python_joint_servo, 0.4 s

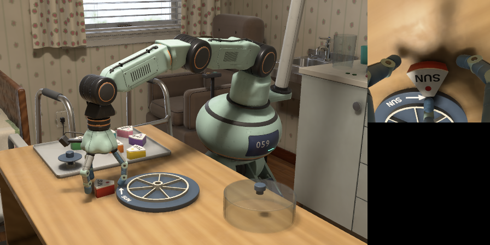R joints 74 72 31 11 72 159, 167 -696 33, 1 -4 -100, -57 82 -4, 92, tips 0 -54 147, 47 27 146, -47 27 147. Torso joints 192. Base. Camera 1269 -1108 556, -81 50 -30, 52 85 0
arm.servo_j([1.291, 1.251, 0.535, 0.183, 1.265, 2.774])
arm.gripper.move(0.092)
arm.move_thumb(0.000, -0.054, 0.147)
arm.move_index(0.047, 0.027, 0.146)
arm.move_middle(-0.047, 0.027, 0.147)
torso.move(0.192)
base.move(0.000, 0.000, 0.000)

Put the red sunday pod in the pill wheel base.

arm.servo_j([1.289, 1.261, 0.517, 0.186, 1.277, 2.734])
arm.gripper.move(0.070)
arm.move_thumb(0.000, -0.042, 0.147)
arm.move_index(0.036, 0.021, 0.146)
arm.move_middle(-0.037, 0.021, 0.147)
